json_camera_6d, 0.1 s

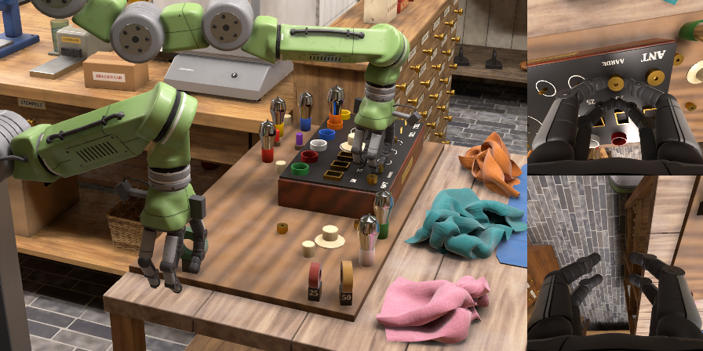R -133 145 1257, 0 90 43, 38 -40 84, 40, tips 18 -28 146, 18 28 146, -18 28 146, -18 -28 146. L 220 -25 1731, -6 88 46, -51 37 -77, 16, tips 18 16 146, 18 -15 146, -18 -4 146, -18 6 146. Base. Camera 821, 0 -90 -43
{"right": {"position": [-0.133, 0.145, 1.257], "rotation": [-0.925, -0.162, 0.344, 0.380, -0.396, 0.836], "gripper": 0.040, "thumb": [0.018, -0.028, 0.146], "index": [0.018, 0.028, 0.146], "middle": [-0.018, 0.028, 0.146], "ring": [-0.018, -0.028, 0.146]}, "left": {"position": [0.220, -0.025, 1.731], "rotation": [0.857, 0.281, -0.432, -0.512, 0.372, -0.774], "gripper": 0.016, "thumb": [0.018, 0.016, 0.146], "index": [0.018, -0.015, 0.146], "middle": [-0.018, -0.004, 0.146], "ring": [-0.018, 0.006, 0.146]}, "base": [0.000, 0.000, 0.000]}

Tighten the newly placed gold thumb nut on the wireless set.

{"right": {"position": [-0.134, 0.145, 1.257], "rotation": [-0.925, -0.161, 0.344, 0.380, -0.397, 0.835], "gripper": 0.040, "thumb": [0.018, -0.028, 0.146], "index": [0.018, 0.028, 0.147], "middle": [-0.018, 0.028, 0.147], "ring": [-0.018, -0.028, 0.147]}, "left": {"position": [0.223, -0.026, 1.733], "rotation": [0.732, 0.354, -0.582, -0.679, 0.318, -0.661], "gripper": 0.001, "thumb": [0.018, 0.004, 0.140], "index": [0.018, 0.004, 0.137], "middle": [-0.018, 0.018, 0.134], "ring": [-0.018, -0.015, 0.135]}, "base": [0.000, 0.000, 0.000]}
